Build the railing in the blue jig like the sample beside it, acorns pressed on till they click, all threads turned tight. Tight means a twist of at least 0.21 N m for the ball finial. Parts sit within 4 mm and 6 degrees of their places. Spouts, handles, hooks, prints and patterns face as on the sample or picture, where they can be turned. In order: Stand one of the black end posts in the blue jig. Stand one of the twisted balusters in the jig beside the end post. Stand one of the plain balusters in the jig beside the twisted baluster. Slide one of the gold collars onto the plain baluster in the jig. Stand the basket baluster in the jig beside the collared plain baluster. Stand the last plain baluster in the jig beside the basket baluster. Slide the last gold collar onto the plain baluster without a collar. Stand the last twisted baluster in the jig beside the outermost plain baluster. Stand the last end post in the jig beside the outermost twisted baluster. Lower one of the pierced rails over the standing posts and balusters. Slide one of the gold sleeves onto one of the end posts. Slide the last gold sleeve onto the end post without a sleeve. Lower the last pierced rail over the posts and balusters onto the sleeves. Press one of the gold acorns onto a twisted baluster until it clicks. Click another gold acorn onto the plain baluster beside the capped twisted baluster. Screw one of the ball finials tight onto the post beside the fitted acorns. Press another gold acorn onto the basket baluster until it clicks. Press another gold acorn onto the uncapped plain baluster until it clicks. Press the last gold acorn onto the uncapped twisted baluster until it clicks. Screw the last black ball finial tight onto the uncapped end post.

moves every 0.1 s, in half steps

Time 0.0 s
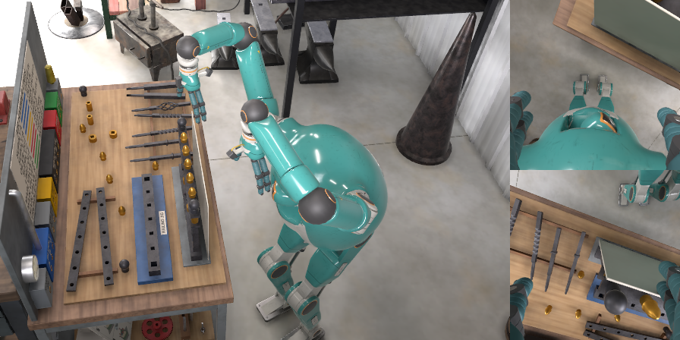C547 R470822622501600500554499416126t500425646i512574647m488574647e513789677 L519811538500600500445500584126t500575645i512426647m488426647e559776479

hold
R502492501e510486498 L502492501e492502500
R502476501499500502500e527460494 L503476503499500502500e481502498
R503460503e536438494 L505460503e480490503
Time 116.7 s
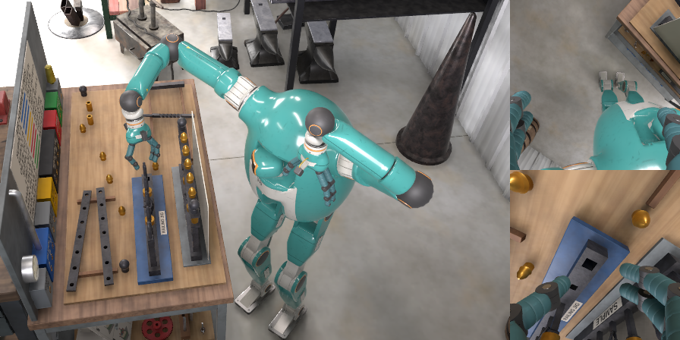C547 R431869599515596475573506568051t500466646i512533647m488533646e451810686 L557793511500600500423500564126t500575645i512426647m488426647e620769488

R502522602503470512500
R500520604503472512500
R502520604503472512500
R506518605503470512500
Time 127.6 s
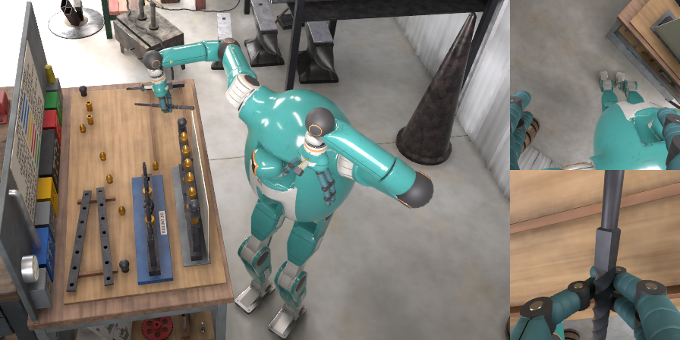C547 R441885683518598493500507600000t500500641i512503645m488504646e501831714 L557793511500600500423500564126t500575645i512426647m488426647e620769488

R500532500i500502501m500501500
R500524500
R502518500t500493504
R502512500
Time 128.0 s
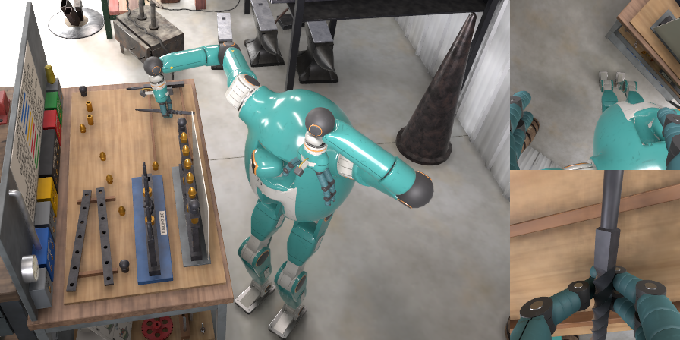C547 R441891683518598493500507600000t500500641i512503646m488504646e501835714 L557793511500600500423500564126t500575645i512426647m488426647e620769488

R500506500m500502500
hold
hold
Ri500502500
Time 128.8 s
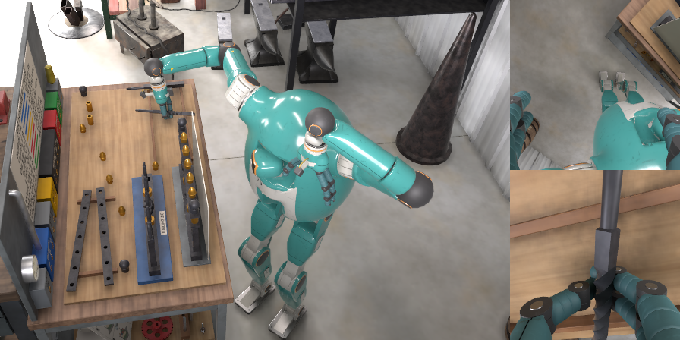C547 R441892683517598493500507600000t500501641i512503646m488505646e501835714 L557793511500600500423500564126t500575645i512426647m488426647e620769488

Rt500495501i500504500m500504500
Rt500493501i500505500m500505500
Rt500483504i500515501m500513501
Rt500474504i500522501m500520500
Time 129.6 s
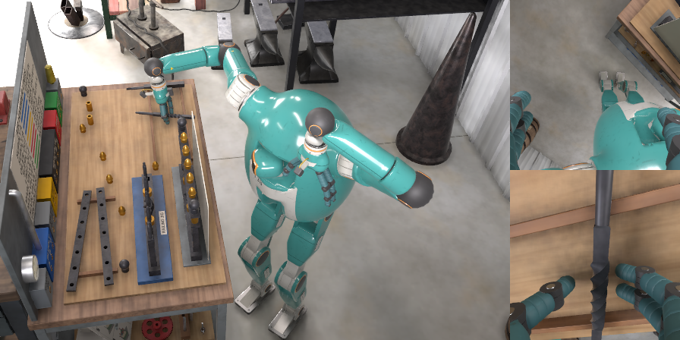C547 R441891683517598493500507600043t500470645i512530646m488530646e501835714 L557793511500600500423500564126t500575645i512426647m488426647e620769488

hold
Ri500503501
Ri500501501
Ri500500501
R500502502498502500500i500499501
R498494506490512501500i500498501
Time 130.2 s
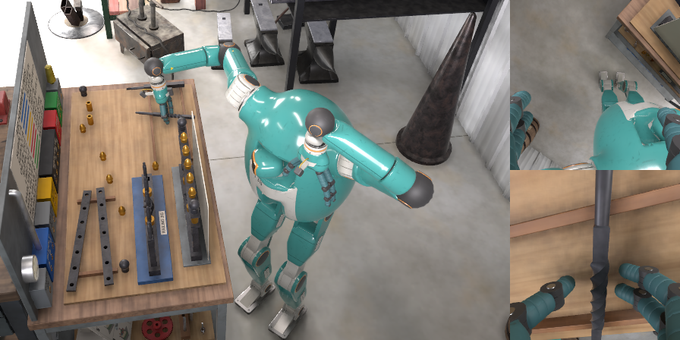C547 R441891683517598493500507600043t500470645i512532646m488528646e501835714 L557793511500600500423500564126t500575645i512426647m488426647e620769488

R497488508484520501500i500498501
R498490506488516501500i500497500
Ri500497500
R500498500
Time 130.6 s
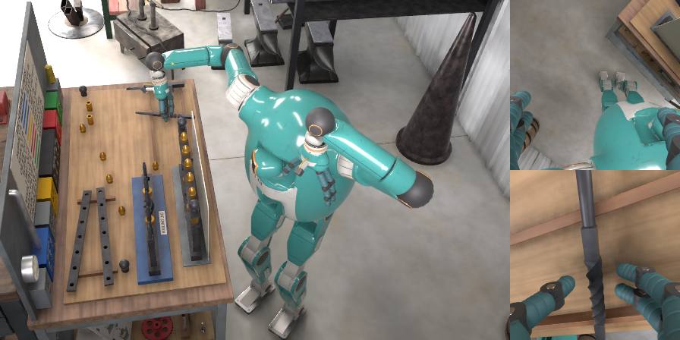C547 R441890684515597483511515598042t500470645i512530647m488528646e504836714 L558793511500600500423500564126t500575645i512426647m488426647e620769488

hold
Rt500504500i500495500m500497501
R500500500498496500500t500512500i500487500m500489501
R500500500498494500500t500512500i500487500m500489500
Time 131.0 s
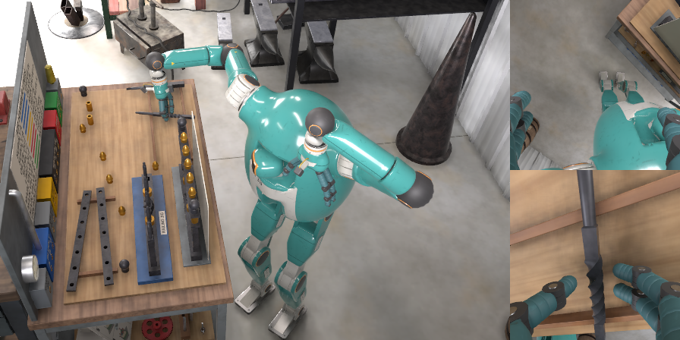C547 R441889684516597483509516598033t500475646i512524647m488525647e504836714 L557793511500600500423500564126t500575645i512426647m488426647e620769488

R500500500500496500500t500512500i500487500m500487500
Rt500506498i500495498m500494498
Rt500520491i500484493m500484494
Rt500503499i500497499m500497499
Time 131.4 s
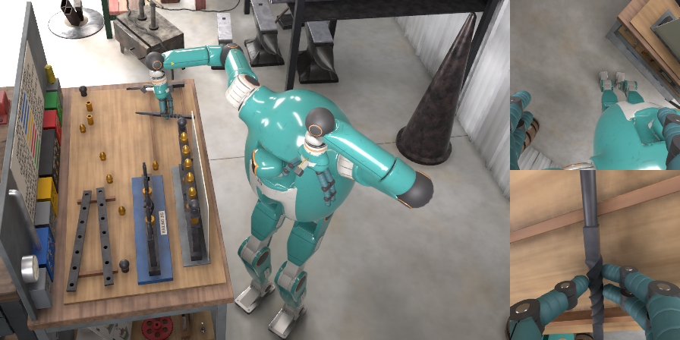C547 R441889684516597483508516598010t500486644i512513646m488514646e504836714 L557793511500600500423500564126t500575645i512426647m488426647e620769488

Rt500514494i500487496m500488496
Rt500527484i500476489m500477489
Rt500536475i500468482m500469483
R500498500t500534477i500471484m500472485
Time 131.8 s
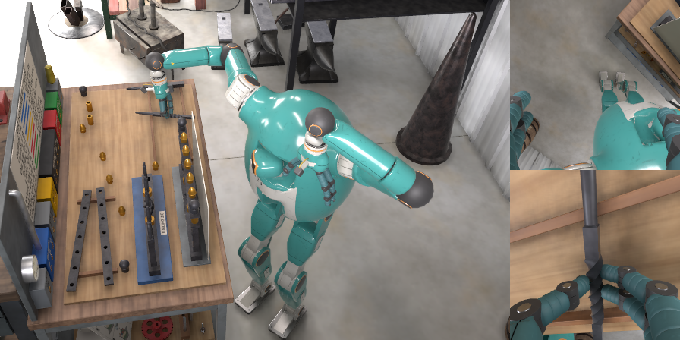C547 R441889684516597483508516598007t500488644i512512646m488512646e504836714 L557793511500600500423500564126t500575645i512426647m488426647e620769488

R500490500t500532480i500473486m500474487
R500478500t500530481m500475487
R500460500i500474486
R500446500t500529482
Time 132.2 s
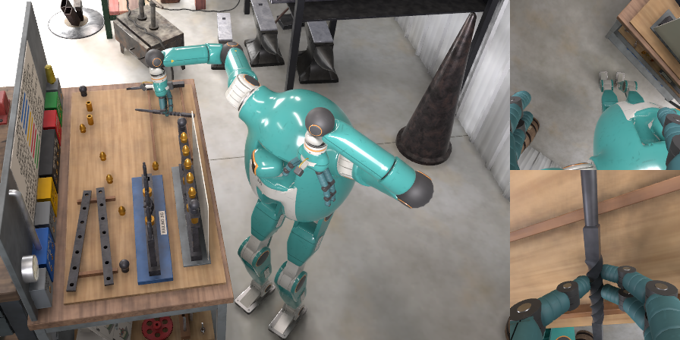C547 R441885684516597483507516598007t500488644i512512646m488512646e504834714 L557793511500600500423500564126t500575645i512426647m488426647e620769488

R500444500t500529483i500475487m500476488
R500452498
R500472500
hold
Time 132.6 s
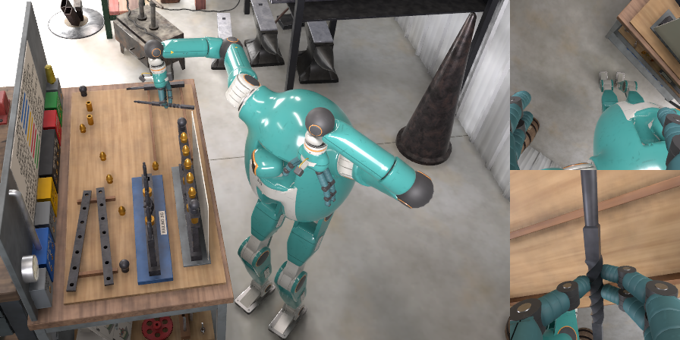C547 R441875684516597483507516598007t500488644i512512646m488512646e503830715 L557793511500600500423500564126t500575645i512426647m488426647e620769488

hold
hold
R498492494498496502500t500528483m500477488
R499484486496492504500
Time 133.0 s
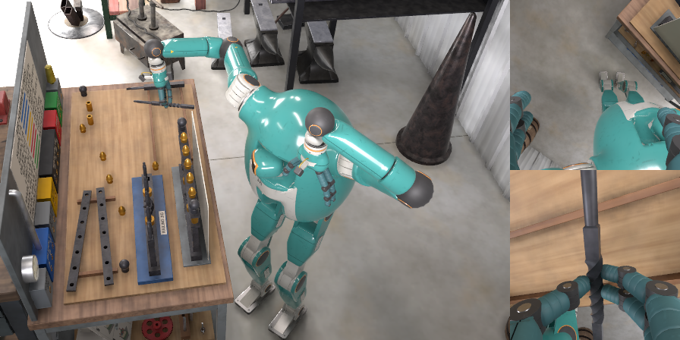C547 R441875684516597483506516598007t500488644i512512646m488512646e503830715 L557793511500600500423500564126t500575645i512426647m488426647e620769488

R498472476489486509500
R496460468485482513500
R497450460483478515500
R498446454481474517500
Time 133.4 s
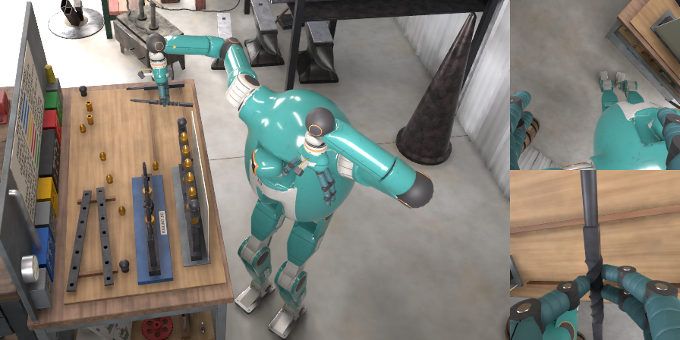C547 R440867677510596475492526596007t500488644i512512646m488512646e503831715 L557793511500600500423500564126t500575645i512426647m488426647e620769488

R496444452479472518500
R496444454479474518500
R496444454479474516500
R496444454479474518500
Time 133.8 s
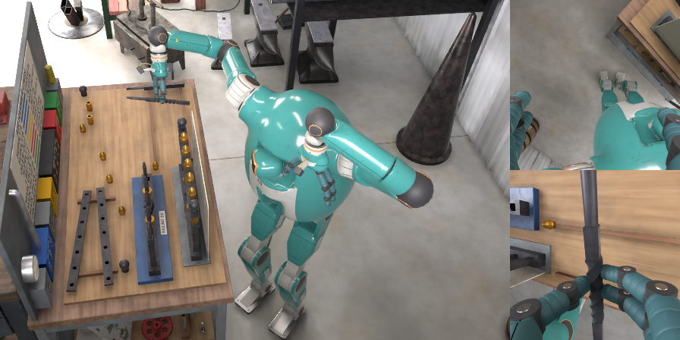C547 R439853665503591460465539585007t500488644i512512646m488512646e500833714 L557793511500600500423500564126t500575645i512426647m488426647e620769488

R496444454481472519500
R496444452481472519500e484486499
R496444452479474516500e484482499
R496446454479474516500e474498494
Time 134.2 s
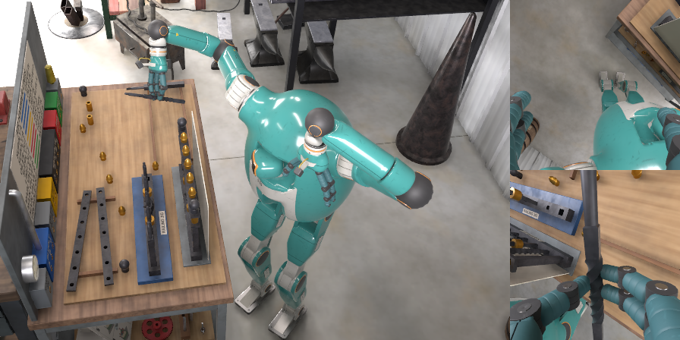C547 R438841654500585447444544570007t500488644i512512646m488512646e496831713 L557793511500600500423500564126t500575645i512426647m488426647e620769488

R494444453479474518500e469508492
R494444451479474518500
R494446449479472516500
R490448443479472516500
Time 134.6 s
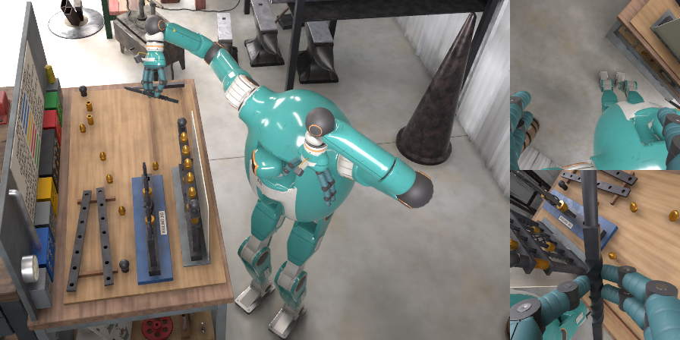C547 R437829643502575434425545549007t500488644i512512646m488513646e487833710 L557793511500600500423500564126t500575645i512426647m488426647e620769488

R485452433477474516500
R482456422477476516500
R477458414475476514500
R473462408475474514500e442490469
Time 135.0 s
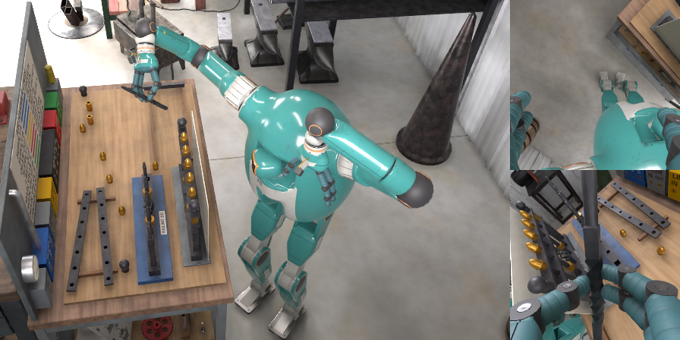C547 R433819625508562422413542525007t500488644i512512646m488513646e475833705 L557793511500600500423500564126t500575645i512426647m488426647e620769488

R473468406475474514500e441496463
R475478408475476514500e439506457
R482500414473476514500e459522463
R488526423473478516500
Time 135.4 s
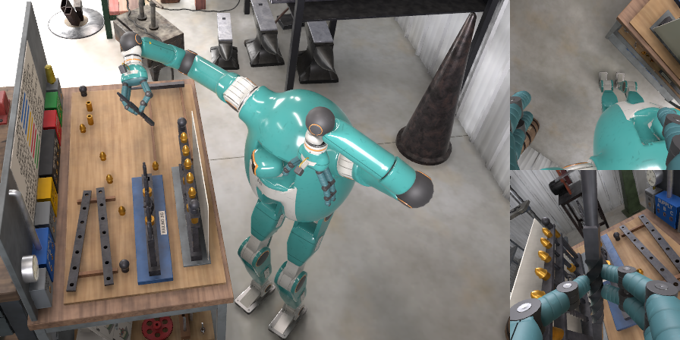C547 R429816606518548414406535500007t500488644i512512646m488513646e463833696 L557793511500600500423500564126t500575645i512426647m488426647e620769489

R493558433475480518500
R499574440474480520500
R502586442472480520500
R502588442472480520500
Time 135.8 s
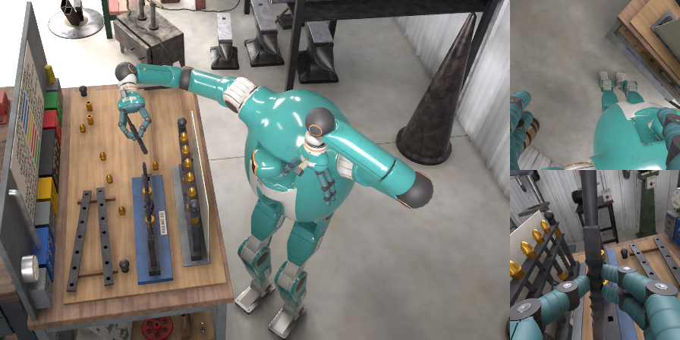C547 R429832592526533409404519480007t500488644i512512646m488512646e461848690 L557793511500600500423500564126t500575645i512426647m488426647e620769488

R502588442475482518500
R502584446477482518500
R504576454481484515500e505558456
R503564466485488511500
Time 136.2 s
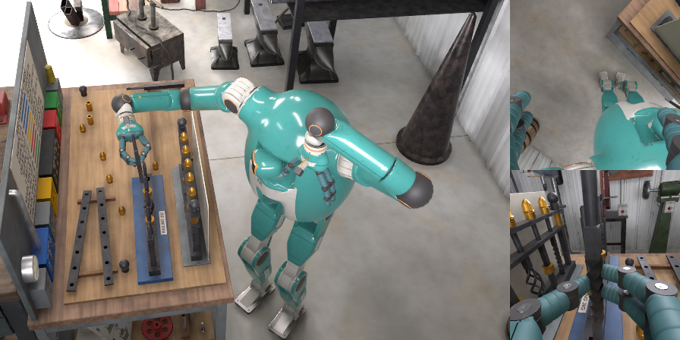C547 R429849581534521408406503466007t500488644i512512646m488512646e462864680 L557793511500600500423500564126t500575645i512426647m488426647e620769488

R501544482491494507500
R501524492
R500510498
R500502500500500500500
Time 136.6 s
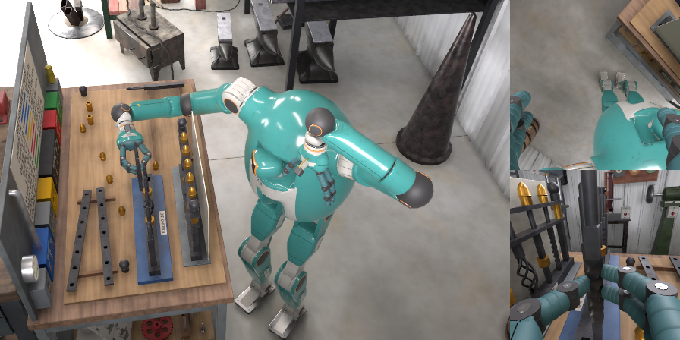C547 R429854579535519408407500464007t500488644i512512646m488512646e463868676 L557793511500600500423500564126t500575645i512426647m488426647e620769488

hold
Rt500528484i500474486m500476488
R502498502
R510500503
R520500504
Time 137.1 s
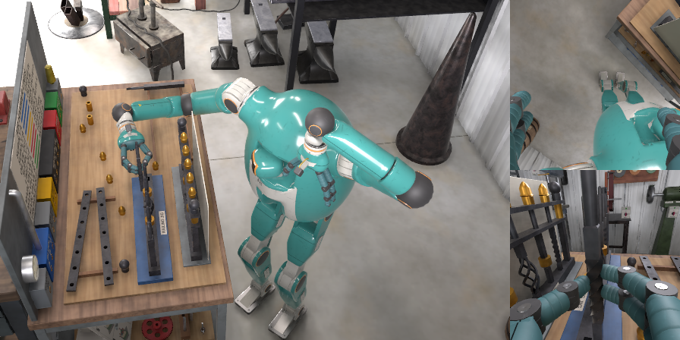C547 R430854579535519408407500464007t500488644i512512646m488512646e464869677 L557793511500600500423500564126t500575645i512426647m488426647e620769488

R524500504
R524502504498500500500
R514506503t500527485i500475486
R504508502
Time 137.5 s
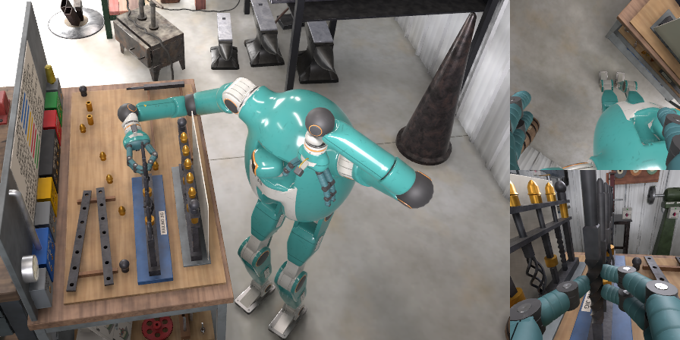C547 R434854580535518408407500464007t500488644i512512646m488512646e468870679 L557793511500600500423500564126t500575645i512426647m488426647e620769488

R500510500
R500512500
R502516500
R502520500
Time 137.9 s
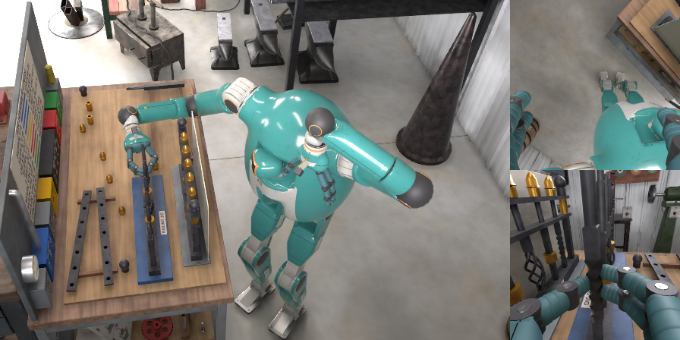C547 R435858580535518408407500464007t500487644i512512646m488512646e469871678 L557793511500600500423500564126t500575645i512426647m488426647e620769488

R500520500
R500520500
R500518500
R500514500
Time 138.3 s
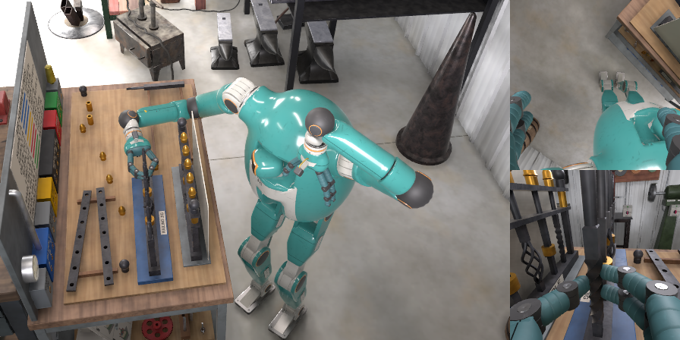C547 R434862580535518408407500464007t500487644i512512646m488512646e470873678 L557793511500600500423500564126t500575645i512426647m488426647e620769488

R500508500
hold
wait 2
Rt500514494i500487495m500488495
Rt500501500i500499500m500499500
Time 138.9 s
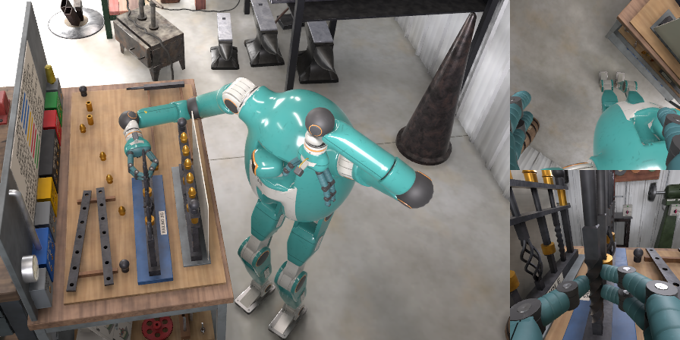C547 R434863580535518408407500464007t500487644i512512646m488512646e471873678 L557793511500600500423500564126t500575645i512426647m488426647e620769488

Rt500499500i500501500m500501500
Rt500498500i500503500m500503500
Rt500497499i500503499m500504499
Ri500503499
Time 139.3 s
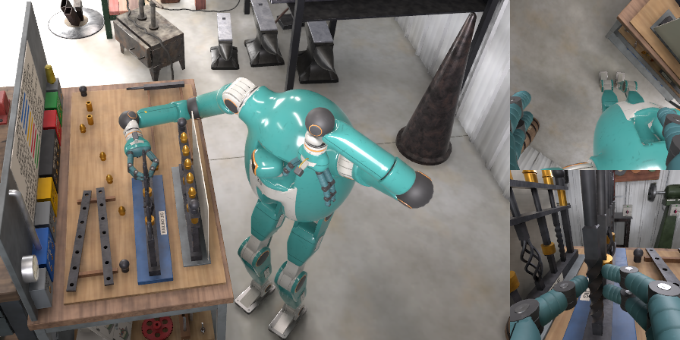C547 R434863580535518408407500464014t500484644i512515646m488515646e471873678 L557793511500600500423500564126t500575645i512426647m488426647e620769488

Ri500502500m500502500
Rt500498501i500504501m500502501
Rt500497501m500502501
hold
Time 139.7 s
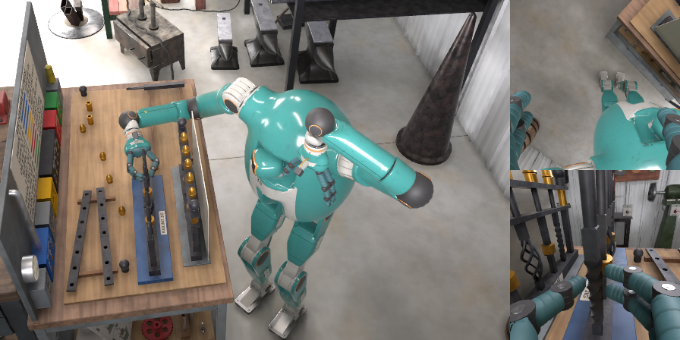C547 R434863580535518408407500464020t500481645i512518646m488518646e471873678 L557793511500600500423500564126t500575645i512426647m488426647e620769488

Ri500502500m500502500
hold
hold
Rt500499500
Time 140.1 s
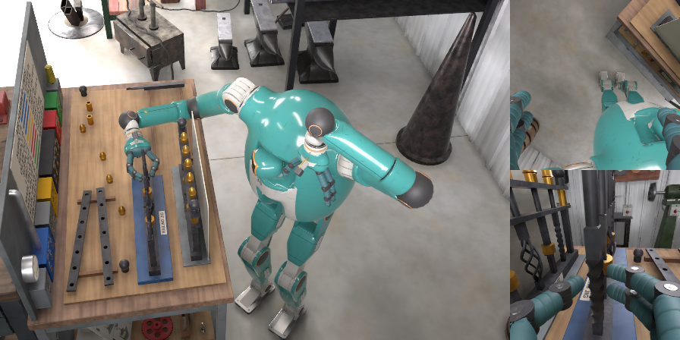C547 R434863580535518408407500464023t500480645i512520646m488520646e471873678 L557793511500600500423500564126t500575645i512426647m488426647e620769488

hold
hold
R498498506t500490500i500509500m500509500
R495494516t500485500i500515500m500515500
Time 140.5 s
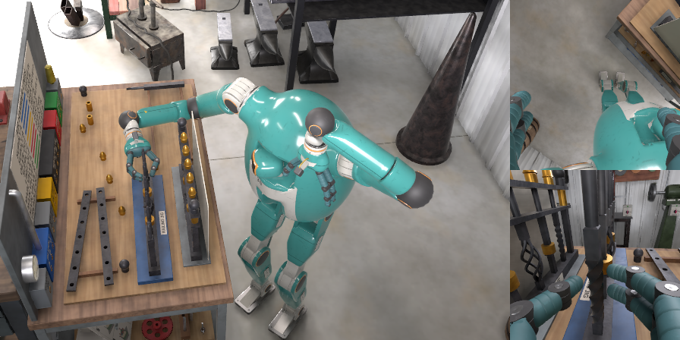C547 R434863580535518408407500464027t500477645i512521646m488521646e471873678 L557793511500600500423500564126t500575645i512426647m488426647e620769488

R492490529502502498500i500513500
R489486543504504498500t500493500m500508500
R489486559510508495500
R492488574517514489500
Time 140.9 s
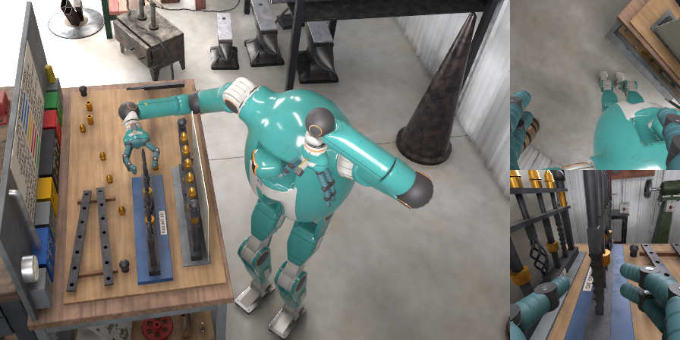C547 R432860589532521408405503468052t500465645i512534647m488534646e473870684 L557793511500600500423500564126t500575645i512426647m488426647e620769488

R496490580523518488500
R498490584525520486500
R498490584525520484500
R497490586527520484500
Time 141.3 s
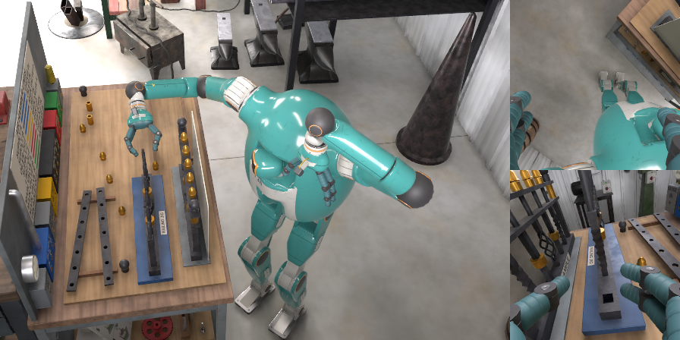C547 R431858608522535409403518484052t500465645i512534647m488534646e480860697 L557793511500600500423500564126t500575645i512426647m488426647e620769488

R497490586527520484500e534440551
R498490584527522484500e533438545
R497490586527522484500e533442539
R498490584527520484500e530444532
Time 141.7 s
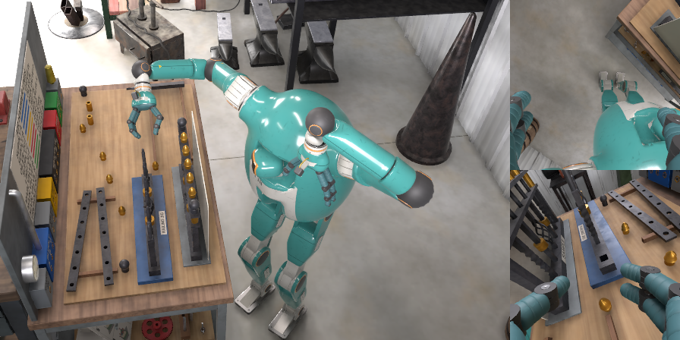C547 R430857627513552415405531505052t500465645i512534647m488534646e488847707 L558793511500600500423500564126t500575645i512426647m488426647e620769489

R498490584527520484500
R498490584527520484500
R496490584527522484500
R496492584527522484500
